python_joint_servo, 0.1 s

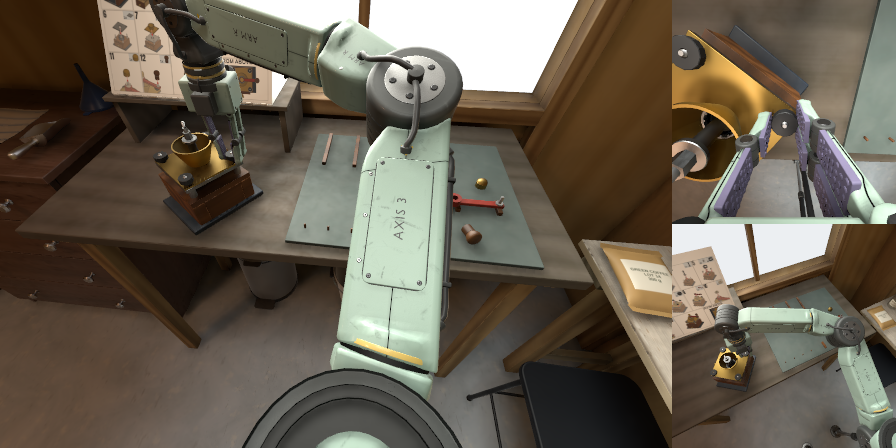R joints 11 114 -88 78 -67 96 66, 717 292 134, 0 1 -100, 4 -100 -1, 24. Torso joints 618. Base. Camera 234 10 486, 66 9 -75, 13 -99 0
arm.servo_j([0.197, 1.994, -1.538, 1.361, -1.164, 1.677, 1.155])
arm.gripper.move(0.024)
torso.move(0.618)
base.move(0.000, 0.000, 0.000)

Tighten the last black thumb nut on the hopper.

arm.servo_j([0.195, 1.991, -1.541, 1.359, -1.160, 1.679, 1.642])
arm.gripper.move(0.000)
torso.move(0.620)
